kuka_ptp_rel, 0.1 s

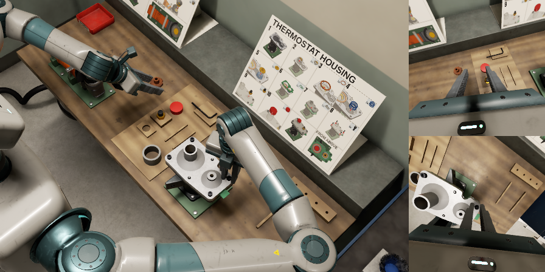R joints 78 42 -81 118 -98 94 55, 525 -187 1030, 0 0 -100, 34 -94 0, 18. L joints 69 55 -90 129 -148 70 75, 606 230 990, 62 -10 -78, -16 -99 1, 54. Torso joints 818. Base. Camera 32 -588 2234, 38 38 -84, 71 -70 0

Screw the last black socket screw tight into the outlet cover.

R: PTP_REL {A1 0.23, A2 0.06, A3 -0.33, A4 0.09, A5 0.05, A6 -0.25, A7 -11.85}
